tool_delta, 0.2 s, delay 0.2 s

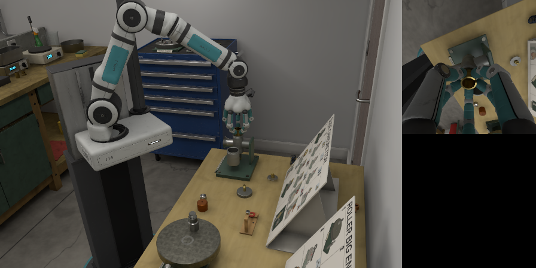R 100 673 1315, -1 100 0, -8 0 -100, 24, tips 0 -20 146, 19 -6 145, 12 16 146, -12 16 146, -20 -7 146. Base. Camera 831, -3 46 89, 100 7 0

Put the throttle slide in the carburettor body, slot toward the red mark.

R500500508500500500485t500508496i491502495m495494497r505491495l511503495
